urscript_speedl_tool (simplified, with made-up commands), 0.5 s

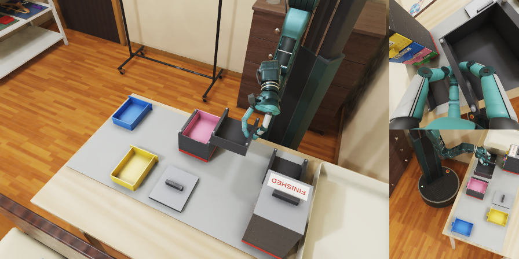R 216 714 593, -31 77 -56, -16 54 83, 5, tips 0 -7 148, 17 10 152, -5 3 151. Base. Camera 900, 1 76 66, 100 -1 0

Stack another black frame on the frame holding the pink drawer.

speedl(in_tool([0.188, 0.118, -0.012, 0.00, 0.01, 0.01]), a=5)
rq_move(234)
set_thumb([0.000, 0.000, 0.000])
set_index([0.000, 0.000, 0.000])
set_middle([0.000, 0.000, 0.000])
set_base([0.000, 0.000, 0.000])
